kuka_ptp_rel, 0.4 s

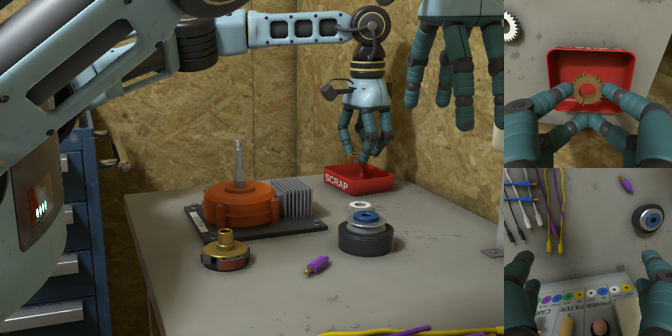R joints 132 0 -128 44 -36 99 124, 545 -61 217, 0 0 -100, 0 100 0, 112, tips 19 -66 131, 19 66 131, -19 66 131, -19 -66 131. L joints 111 41 -114 54 -71 91 118, 589 368 64, 0 0 -100, -31 95 0, 27, tips 19 21 130, 19 -22 131, -19 -5 126, -19 7 126. Torso joints 561. Base. Camera 279 -624 313, 10 96 -26, 99 -11 -2

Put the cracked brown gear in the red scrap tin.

R: PTP_REL {A1 0.02, A2 0.07, A3 0.00, A4 0.09, A5 0.00, A6 -0.03, A7 0.00}
L: PTP_REL {A1 -2.96, A2 1.80, A3 -0.65, A4 3.20, A5 -0.91, A6 -4.28, A7 0.52}
L: GRIP(12.1)
